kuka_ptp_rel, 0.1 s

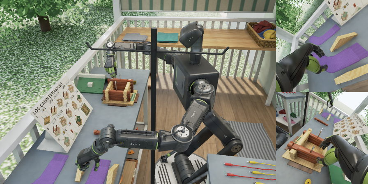R joints 85 64 -78 61 128 -94 -67, 472 -402 161, -19 14 -97, 32 95 8, 37, tips 15 21 124, 23 73 126, 7 72 125, -10 40 66, -22 39 60. L joints 79 54 -67 61 82 -63 -14, 630 422 135, 1 6 -100, -95 30 1, 36, tips 15 -22 125, 23 -72 125, 6 -73 126, -10 -40 66, -22 -39 59. Torso joints 385. Base. Camera 492 1121 942, -11 -84 -53, -99 14 -3

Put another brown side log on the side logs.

R: PTP_REL {A1 -0.15, A2 0.11, A3 -1.53, A4 0.05, A5 0.73, A6 1.12, A7 -0.98}
R: GRIP(37.4)
